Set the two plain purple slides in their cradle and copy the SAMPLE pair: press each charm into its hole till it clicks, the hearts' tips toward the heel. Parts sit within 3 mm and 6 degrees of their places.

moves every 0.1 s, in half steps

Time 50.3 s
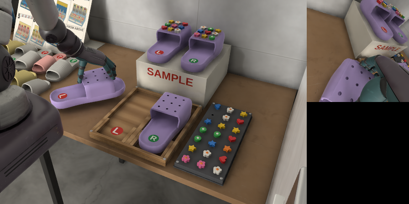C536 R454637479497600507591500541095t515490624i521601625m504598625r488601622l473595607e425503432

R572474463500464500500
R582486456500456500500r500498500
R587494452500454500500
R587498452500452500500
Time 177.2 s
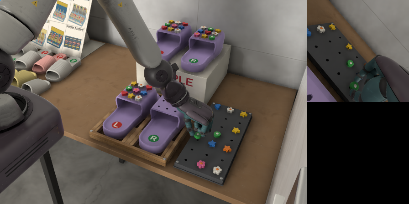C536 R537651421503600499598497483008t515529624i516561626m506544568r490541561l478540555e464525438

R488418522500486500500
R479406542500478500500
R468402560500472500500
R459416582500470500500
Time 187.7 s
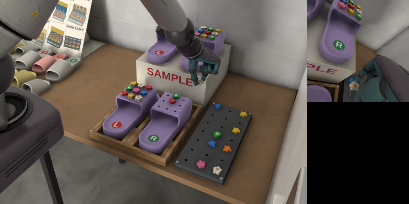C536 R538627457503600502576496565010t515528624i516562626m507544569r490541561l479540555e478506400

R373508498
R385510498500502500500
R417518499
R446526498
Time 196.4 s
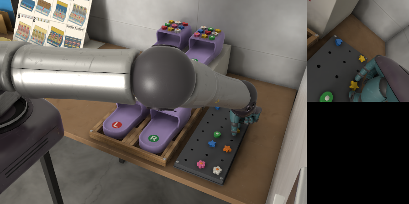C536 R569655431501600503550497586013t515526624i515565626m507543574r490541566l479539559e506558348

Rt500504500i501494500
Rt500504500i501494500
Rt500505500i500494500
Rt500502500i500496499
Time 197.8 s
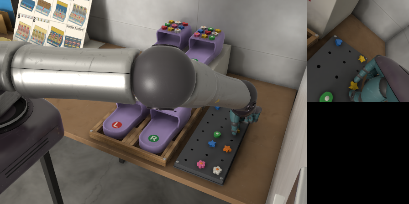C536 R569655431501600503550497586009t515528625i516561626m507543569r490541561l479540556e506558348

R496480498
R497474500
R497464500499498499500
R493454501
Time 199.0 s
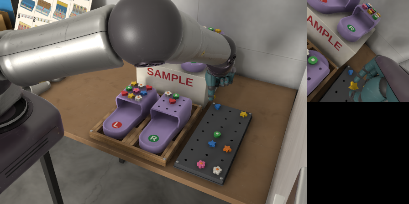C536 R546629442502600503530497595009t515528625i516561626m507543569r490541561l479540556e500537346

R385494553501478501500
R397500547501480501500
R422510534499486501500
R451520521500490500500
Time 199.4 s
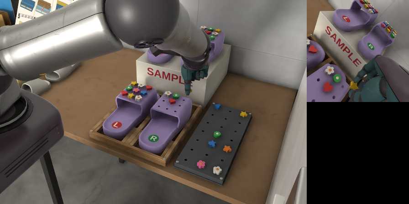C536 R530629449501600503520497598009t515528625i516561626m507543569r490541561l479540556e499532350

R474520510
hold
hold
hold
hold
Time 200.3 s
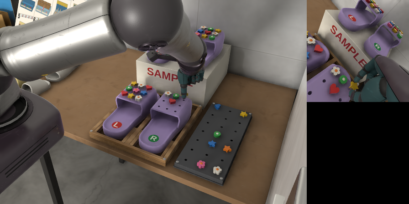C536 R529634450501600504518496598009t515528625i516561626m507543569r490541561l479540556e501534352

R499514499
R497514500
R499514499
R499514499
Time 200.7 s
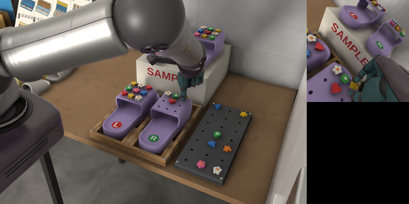C536 R529636450501600504518496598009t515528625i516561626m507543569r490541561l479540556e502535353

R497512497
R497508497
R497504500
hold
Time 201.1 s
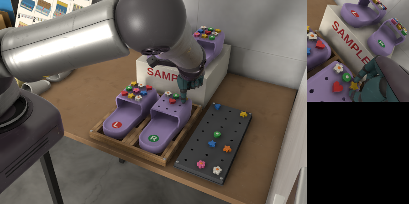C536 R528638450501600504518496598009t515528625i516561626m507543569r490541561l479540556e502536353

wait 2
Rt500503499i500498499
Rt499500500i500499500
Rt500498500i500502500
Rt500496500i500504500
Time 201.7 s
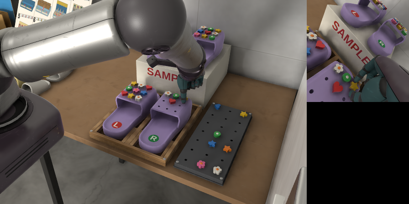C536 R528638450501600504518496598011t515526625i516562626m507543569r490541561l479540556e502536353

Rt500494500i499509500m500500501r500500501l500500501
Rt500496500i499508500m500500502r500500502l500500502
Rt500500499i499504500l500499502
Rt500502500m499500502r500500502l500499502
Rm499500502r500500502l500500502
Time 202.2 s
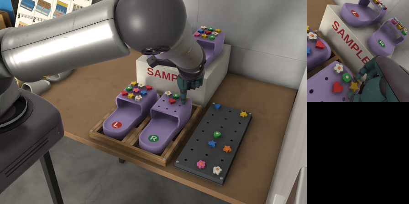C536 R529638450501600504518496598018t515523624i515569626m507543571r490541563l478539558e502536353

Rm500500502r500500502
Rm500500502r500500502
Rl501500501
hold
Rm500501501
hold
R499492499
R499482499
R501468499500502500500
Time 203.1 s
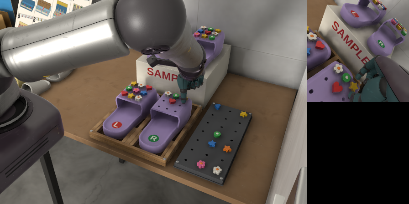C536 R529637450501600504518496598018t515524625i515569626m506544574r490541566l479539560e502536353

R507460499500506500500
R527472500500516500500
R548492499500528500500
R568512499500538500500
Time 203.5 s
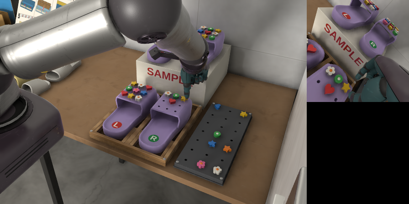C536 R532633450501600503525496597018t515524625i515569626m506544574r490541566l479539560e500531354

R578522501500544500500
R583526501500548500500
R586526502499548499500
R586526502499548499500
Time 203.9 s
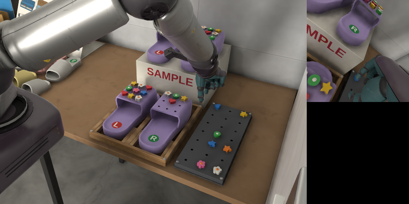C536 R546637450501600503549497587018t515524625i515569626m506544574r490541566l479539560e500527367

R588526500500548497500
R588526500500550497500
R588526500500550497500
R586526502499548499500
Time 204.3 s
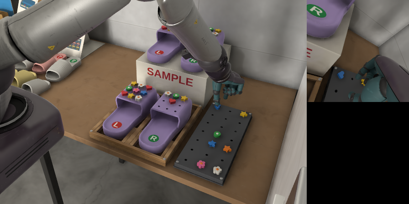C536 R559641450502600503569497572018t515524625i515569626m506544574r490541566l479539560e500527384

R585526500499548499500
R581526501499546499500
R575528501500542497500
R554534502500532497500
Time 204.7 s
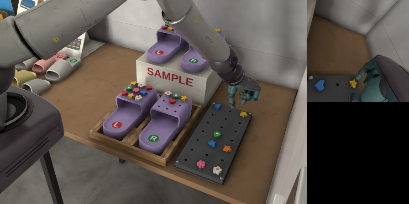C536 R575647451502600502587497549018t515524625i515569626m506544574r490541566l479539560e498533400

R534538501500520497500
R514530500499510499500
R504516499
hold
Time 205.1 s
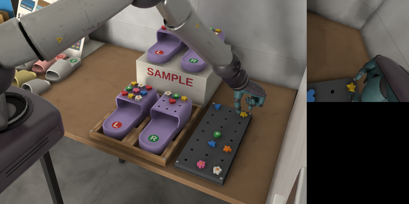C536 R580652451503600501591497541018t515524625i515569626m506544574r490541566l479539560e498539407

hold
hold
hold
R499504499
R497510497
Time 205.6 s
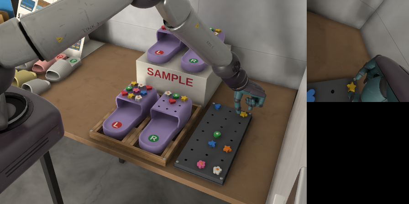C536 R579652451503600501591497541018t515524625i515569626m506544574r490541566l479539560e498539407

R497514497
R497514497
R499512499
R499508499
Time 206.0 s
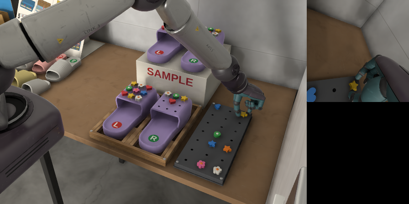C536 R579655451503600501591497541018t515524625i515569626m506544574r490541566l479539560e499541408

hold
hold
Rt500506500i500493500
hold
Rt500507500i500493500
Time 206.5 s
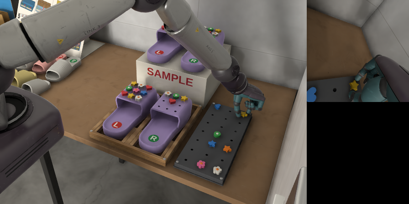C536 R579655451503600501591497541012t515527625i515565626m506544574r490541566l479539560e499541408

Rt500506500i501493500
Rt500506500
Rt500505498i501495498r500500499l500500499
Rt501506498i501494498m500500497r500500497l500500498
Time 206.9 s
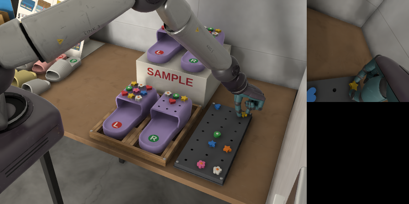C536 R579655451503600501591497541009t515529625i515562627m506544574r490541566l479539560e499541408

Rl500500497
Rm500500497r500500497
Rm500500497r500500497l500500498
hold
hold
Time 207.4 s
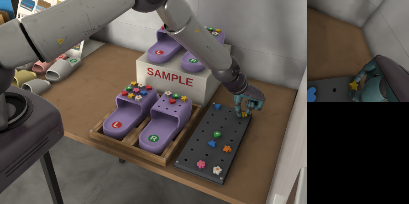C536 R579655451503600501591497541009t515529625i515562626m506544569r490540561l479539556e499541408

R499494499
R499486499
R499480499
R497472500m500500499r499501499l500501499
R493464498500502500500
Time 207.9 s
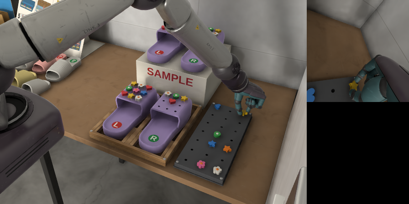C536 R579653451503600501591497541009t515529625i515562626m506544569r490541561l479540556e498539407

R482454498500506500500
R458446493500518500500
R433444486500528500500
R411440484500538500500
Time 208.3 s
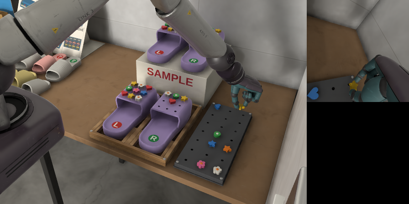C536 R574645450503600501594497534009t515529625i516562626m507544569r490541560l478540555e491530413

R402438480500544500500
R397438478500548500500
R395440475499548499500
R393448477499548499500
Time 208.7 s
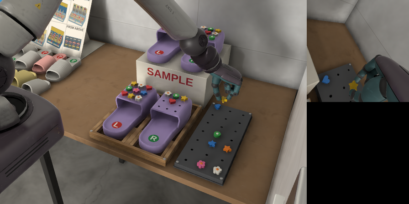C536 R560637447503600501599497512009t515529625i516562626m507544569r490541560l478540555e470520430

R390454476499548499500e358478570
R386466478499548501500e364488559
R385474476499548501500e367496551
R382486476499548501500e368506546
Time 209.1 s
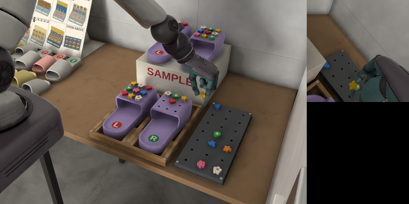C536 R539629443503600500598497482009t515529625i516562626m507544569r490541560l478540555e447517440

R382492476500548500500
R388498476500544500500
R397502478499540501500
R423512482499530501500
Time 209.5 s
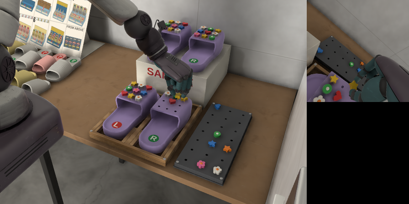C536 R523628440504600499592496460009t515529625i516562626m507544569r490541560l478540555e427519445

R450522487499520501500
R476522492
R492514494499504501500
hold
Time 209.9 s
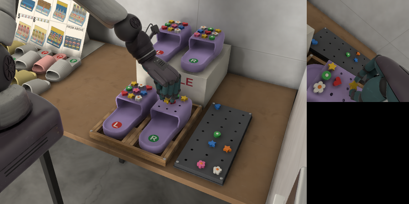C536 R514631438503600498586496450009t515529625i516562626m507544569r490541560l478540555e422521447

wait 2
R499500499
hold
R500506497
R500512497
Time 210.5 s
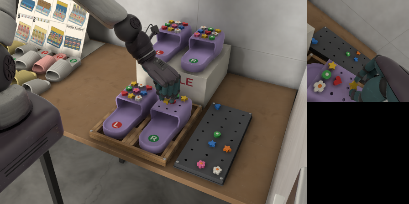C536 R514632438503600498586497450009t515529625i516562626m507544569r490541560l478540555e422522448

R502518496500498500500
R501518499
R500516497
R501514499
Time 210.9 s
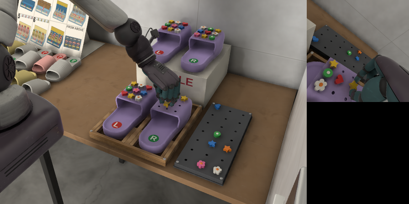C536 R514635438503600498587497450009t515529625i516562626m507544569r490541560l478540555e423524449

R500514497
R500514497
R500512497
R500510497
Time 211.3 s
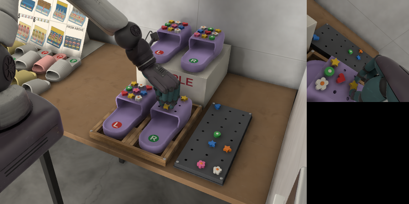C536 R514637438503600498587497450009t515529625i516562626m507544569r490541560l478540555e423526450

hold
hold
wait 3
R503500497
R503502497
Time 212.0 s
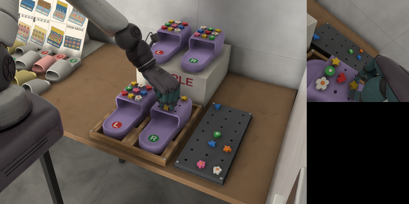C536 R514638438503600498587497450009t515529625i516561626m507544569r490541560l478540555e424526450

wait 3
Rt500502499i500497499
Rt500499500i500499500
Rt500498500i500502500
Rt500496500i500505500
Rt500493500i499510499m500500501r500500501l500500501
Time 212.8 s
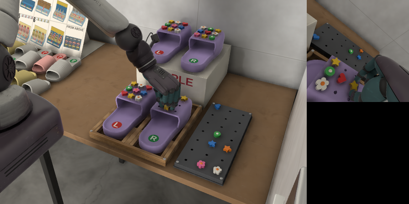C536 R515638438503600498587497450011t515527625i515562626m507544569r490541560l478540555e424526450

Rt500493500i499508500m500500502r500500502l500499502
Rt500494500i500504500l501498503
Rm500500502r500500502l501499503
Rt500502500i500499500m500500502r500500502
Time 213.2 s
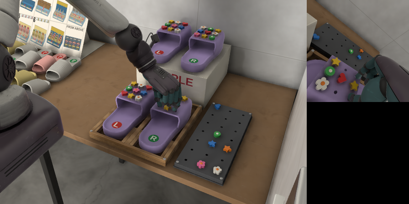C536 R515638438503600498587497450022t515520624i515571626m507544571r490541563l479539558e424526450

Rt500504500m500500502r500500502
Rm500500502r500500502l500500501
hold
Rm500500502
Rr500499501
R500498497
